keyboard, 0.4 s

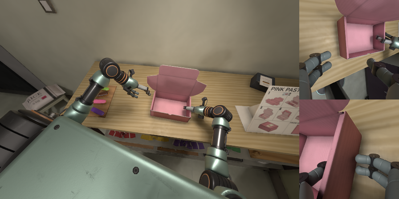R 261 670 386, -40 72 56, 90 44 8, 23, tips 0 -21 129, 12 19 130, -12 19 130. L -41 510 385, 53 85 6, 82 -49 -29, 69, tips 0 44 144, 12 -43 145, -12 -43 145. Base. Camera 696, 0 83 56, 100 0 0

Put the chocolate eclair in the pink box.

R> r31 s3 k7 q1 j3 z10 thumb 0 -6 0 index 0 5 0 middle 0 6 0 L> x1
